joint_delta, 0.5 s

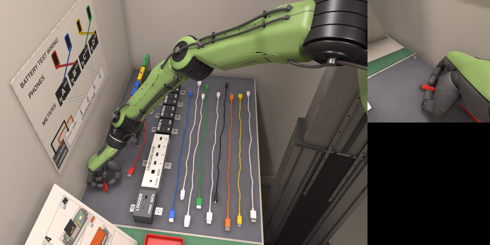R joints -36 53 44 24 108, 176 -651 6, 34 24 -91, 58 -81 0, 4, tips 18 33 106, 18 61 108, 7 43 75, -10 40 66. Torso joints 849. Base. Camera 581 -275 824, -66 -21 -73, -30 95 0

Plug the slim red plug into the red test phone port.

R498495500504493500t501500500i500499500m500500500r500500500 B500500500
